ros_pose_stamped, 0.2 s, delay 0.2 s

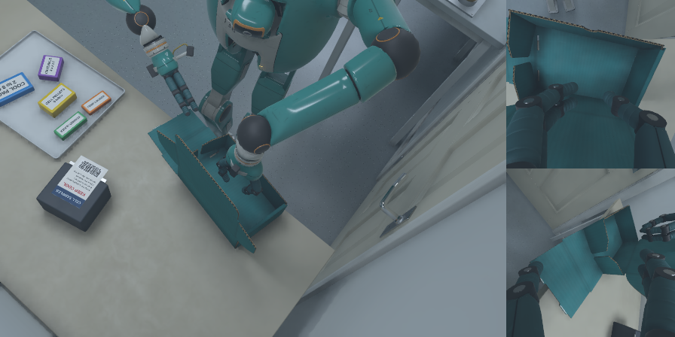R 397 -18 943, 27 78 -56, 52 37 77, 126, tips 0 -75 146, 12 74 147, -12 74 147. L 530 207 980, 0 -1 -100, 22 98 -1, 34, tips 0 26 146, 12 -25 147, -12 -25 147. Base. Camera 967 306 1963, -44 -8 -89, -49 86 17
right_pose: {position: {x: 0.3970, y: -0.0178, z: 0.9431}, orientation: {x: -0.307, y: -0.828, z: -0.470, w: 0.010}}
right_gripper: {position: 0.1261}
right_thumb: {thumb_x: 0.0000, thumb_y: -0.0752, thumb_z: 0.1455}
right_index: {index_x: 0.0115, index_y: 0.0739, index_z: 0.1466}
right_middle: {middle_x: -0.0115, middle_y: 0.0744, middle_z: 0.1466}
left_pose: {position: {x: 0.5300, y: 0.2071, z: 0.9797}, orientation: {x: 0.111, y: 0.994, z: -0.003, w: 0.001}}
left_gripper: {position: 0.0340}
left_thumb: {thumb_x: 0.0000, thumb_y: 0.0260, thumb_z: 0.1456}
left_index: {index_x: 0.0115, index_y: -0.0249, index_z: 0.1466}
left_middle: {middle_x: -0.0115, middle_y: -0.0254, middle_z: 0.1467}
base: {forward: 0.0000, left: 0.0000, turn_left: 0.000}

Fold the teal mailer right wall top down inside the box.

right_pose: {position: {x: 0.3970, y: -0.0176, z: 0.9431}, orientation: {x: -0.307, y: -0.828, z: -0.469, w: 0.010}}
right_thumb: {thumb_x: 0.0000, thumb_y: -0.0757, thumb_z: 0.1452}
right_index: {index_x: 0.0115, index_y: 0.0744, index_z: 0.1459}
right_middle: {middle_x: -0.0115, middle_y: 0.0744, middle_z: 0.1461}
left_pose: {position: {x: 0.5300, y: 0.2073, z: 0.9796}, orientation: {x: 0.110, y: 0.994, z: -0.003, w: 0.001}}
left_gripper: {position: 0.0337}
left_thumb: {thumb_x: 0.0000, thumb_y: 0.0258, thumb_z: 0.1456}
left_index: {index_x: 0.0115, index_y: -0.0247, index_z: 0.1465}
left_middle: {middle_x: -0.0115, middle_y: -0.0255, middle_z: 0.1467}
base: {forward: -0.0090, left: 0.0594, turn_left: -0.094}
